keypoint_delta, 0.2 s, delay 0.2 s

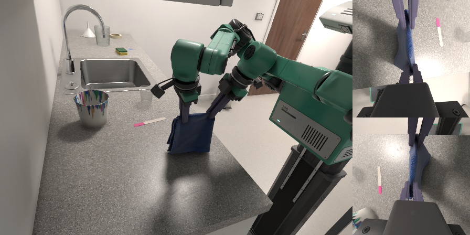R 68 349 550, 11 94 33, 41 26 -87, 8. L 163 349 593, -34 93 16, -40 -30 86, 7. Camera 507, 7 54 84, 99 -12 0

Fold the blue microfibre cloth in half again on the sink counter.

R530516437506505484502501492 L530516438507506484504501491
